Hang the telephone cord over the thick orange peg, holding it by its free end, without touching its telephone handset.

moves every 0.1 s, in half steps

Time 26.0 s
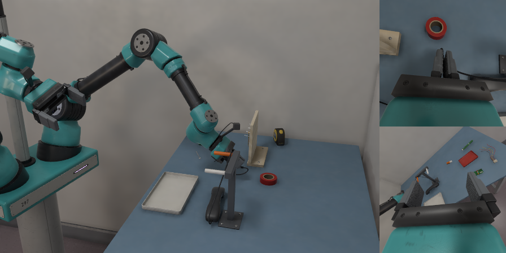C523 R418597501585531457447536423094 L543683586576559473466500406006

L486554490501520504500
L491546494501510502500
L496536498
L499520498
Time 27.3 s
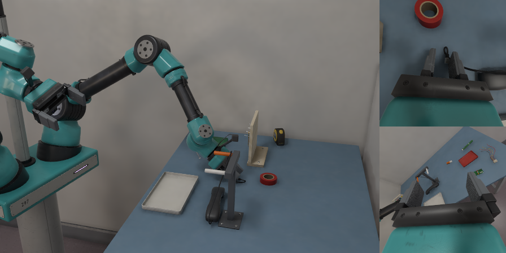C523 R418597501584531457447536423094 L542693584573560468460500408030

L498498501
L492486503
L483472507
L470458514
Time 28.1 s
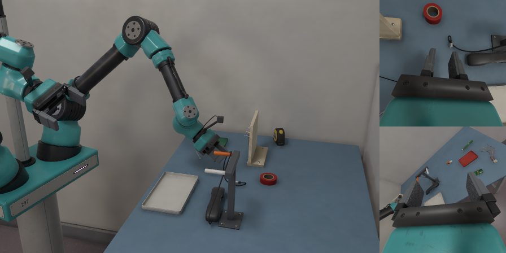C523 R418597501585531457447536423094 L529677590573560468460500408030

L440444526
L452456519
L470470514
L486486508
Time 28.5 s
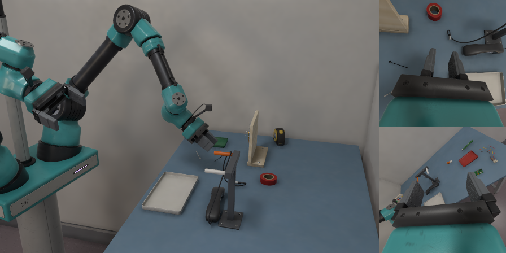C523 R418597501585531457447536423094 L518667595573560468460500408030

hold
hold
hold
hold
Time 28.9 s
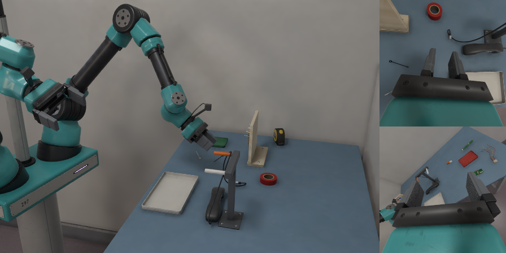C523 R418597501584531457447536423094 L518667595573560468460500408030

hold
hold
hold
hold
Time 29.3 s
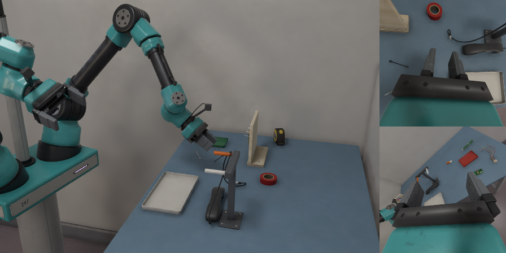C523 R418597501584531457447536423094 L518667595573560468460500408030

hold
hold
hold
hold
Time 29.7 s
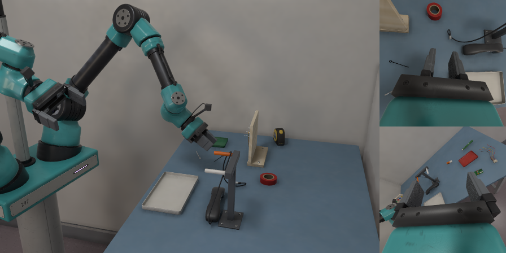C523 R418597501584531457447536423094 L518667595573560468460500408030

hold
hold
hold
hold
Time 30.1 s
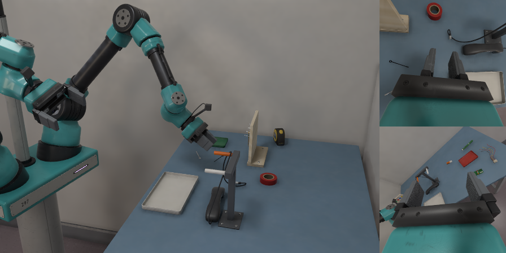C523 R418597501584531457447536423094 L518667595573560468460500408030

done
